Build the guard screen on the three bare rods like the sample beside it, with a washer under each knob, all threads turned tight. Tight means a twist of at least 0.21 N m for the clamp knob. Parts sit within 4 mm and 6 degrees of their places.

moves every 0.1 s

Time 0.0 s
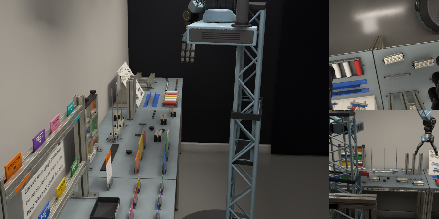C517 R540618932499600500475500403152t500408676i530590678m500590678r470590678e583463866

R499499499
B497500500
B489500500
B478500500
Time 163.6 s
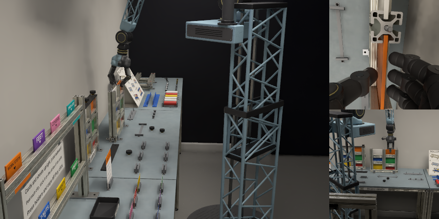C517 R429644853484599501401484506016t500477676i530517678m500517679r470517678e486470839

Rt500501500
Rt500502500
hold
hold
R500490500
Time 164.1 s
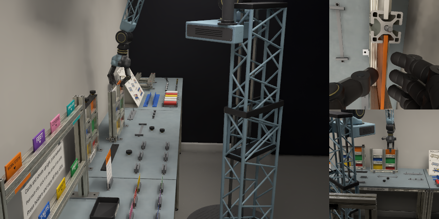C517 R429643853484599501401484506016t500479676i530519678m500518678r470518678e486470839

R503480500
R519474499
R536475497
R550482494500499500500
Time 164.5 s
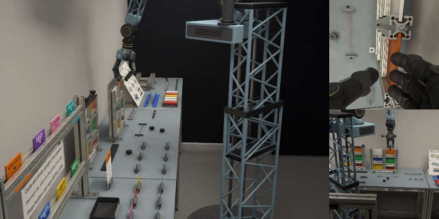C517 R439633852484599502402483506016t500479676i530519678m500518678r470518678e492460838

R554493488500497499500t500499500i500501500m500502500r500502500
R544509474501492499500t500495500i500505500m500505500r500505500
R528523459501487498500t500492500i500508500m500508500r500508500
R513532450502484497500t500489500i500511500m500510500r500511500
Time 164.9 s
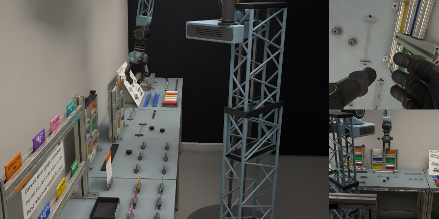C517 R455638839485599501401485492027t500474676i530524678m500524678r470524678e493456836

R505536449502483497500t500491500i500509500m500509500r500509500
R503536449502483497500
R503535450502483497500
R503535449502483498500
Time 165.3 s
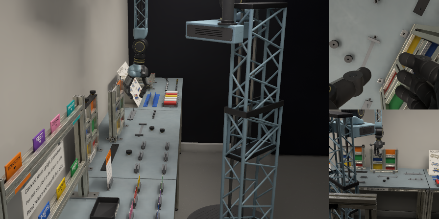C517 R457654818489599500406489467041t500467676i530531678m500531678r470531678e477468818

R502536449502483498500
R502536450502482498500
R501535450502481498500
R499535449502481498500
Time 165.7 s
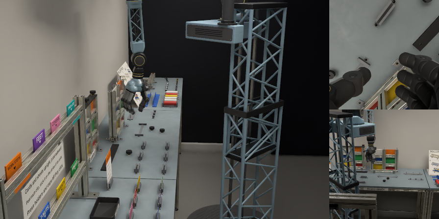C517 R458669796492600500419493442042t500467676i530531678m500532678r470531678e466483795

R497535449502480498500
R496534449501480498500
R495534449501479498500
R494534449501478497500
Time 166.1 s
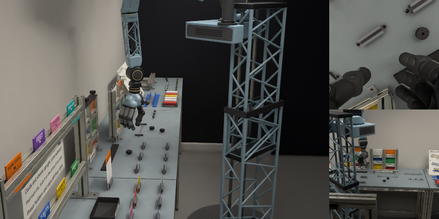C517 R456685774495600500440497420042t500466676i530532678m500532678r470531678e462498772

R492534449501477497500
R490532451500478498500
R491529456500479498500
R493522466500483499500
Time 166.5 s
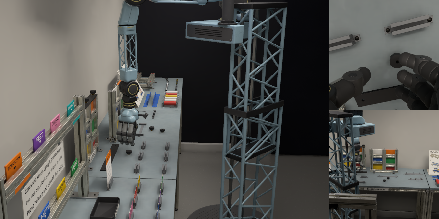C517 R452698754500600500468500405042t500466676i530532678m500532678r470531678e462512756

R495515476500489499500
R497507489500495500500
hold
hold
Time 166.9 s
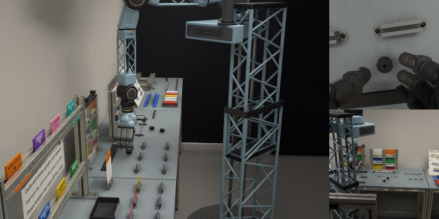C517 R451701750500600501475501403042t500466676i530532678m500532678r470531678e463517752

hold
hold
R501502500500504500500
R501504500500510500500
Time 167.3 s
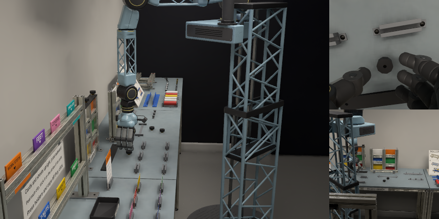C517 R452701750500600500471500404042t500466676i530532678m500532678r470531678e463517752

R502506500500517500500
R502507500500521500500
R502510500499518500500
R501512500499511500500
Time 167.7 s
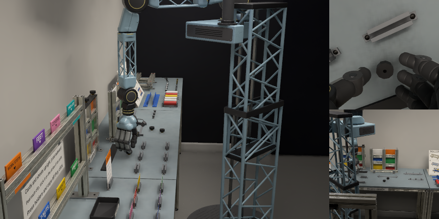C517 R452705750500600500447500415042t500466676i530532678m500532678r470531678e463520752

R501513501500505500500
R501512500t500502500i500498500m500498500r500497500
R500507499t500506500i500494500m500495500r500494500
R500503500t500509500i500491500m500491500r500491500
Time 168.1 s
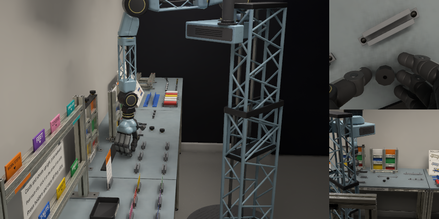C517 R452709750500600500445500417036t500470676i530528678m500529678r470528678e463525752

Rt500511500i500489500m500490500r500489500
Rt500506500i500494500m500495500r500494500
Rt500500499i500494500m500500499r500495500
Rt500504498i500499499m500496498r500499499
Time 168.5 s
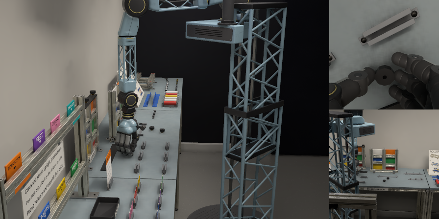C517 R452709750500600500445500416028t500474676i530519678m500526678r470519678e463525752

Rt500508497i500498498m500494498r500498498
R500498500t500511496i500498498m500493498r500497498
R500489500t500509497
R502480503m500491498
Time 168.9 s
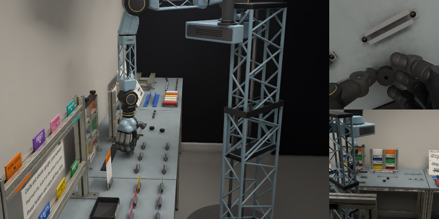C517 R452706750500600500445500416026t500478675i530517676m500527678r470517676e463523752

R509475517
R518475534
R525483548i500499500m500489497
R528492554
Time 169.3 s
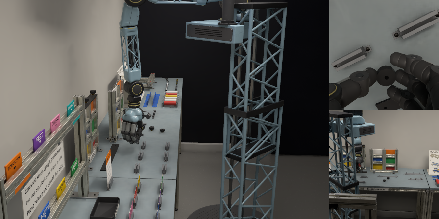C517 R460698765500600500445500416026t500478675i530517676m500527679r470516676e461513760

R529498556
R529501557
R530503557
R529505558
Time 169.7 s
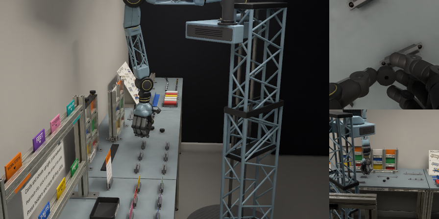C517 R472698789500600500445500416026t500478675i530517676m500527679r470516676e460514777

R527508556
R524511551
R517517534
R508522518
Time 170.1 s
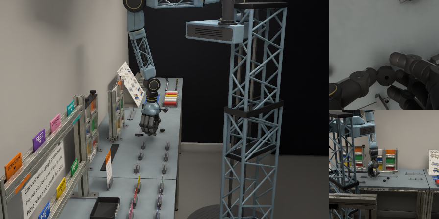C517 R481704808500600500445500416026t500478675i530517676m500527679r470516676e461521794

R503520506
R500513501
R500506500
hold
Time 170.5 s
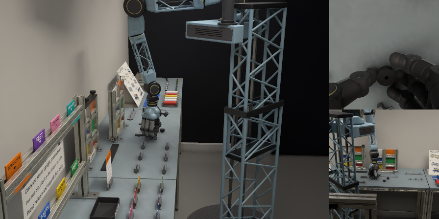C517 R481709809500600500445500416026t500478675i530517676m500527679r470516676e461527796

R500500500t500506499m500488497
hold
Rt500504499m500491498
Rt500502499m500498499
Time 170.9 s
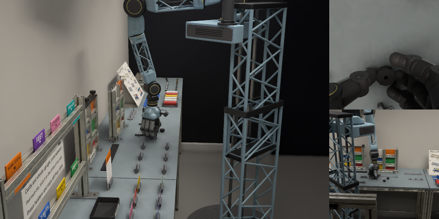C517 R481709808500600500445500416026t500477676i530517676m500526679r470516676e461527795

Rt500500499m500501500
Ri500501500m500501500r500501500
Rt500499500i500502500m500501500r500502500
Rt500499500m500501500
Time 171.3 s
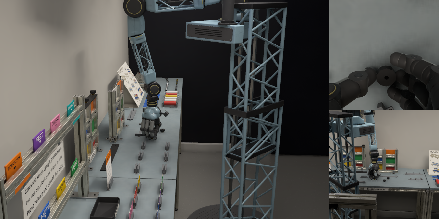C517 R481709808500600500445500416029t500476675i530518676m500528679r470517676e461527795

Rt500497500i500504500m500503500r500504500
Rt500494500i500508501m500504500r500508501
Ri500508501m500503499r500509501
Ri500507501m500500499r500507501
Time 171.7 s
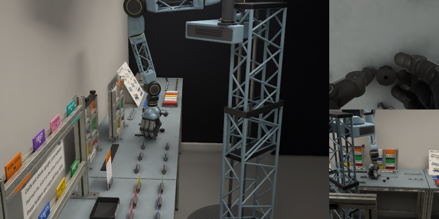C517 R481709808500600500445500416037t500471675i530525677m500532678r470525677e461527795

R500499500t500498501m500498500
R500494500m500497500r500502501
R500488500
R500481500
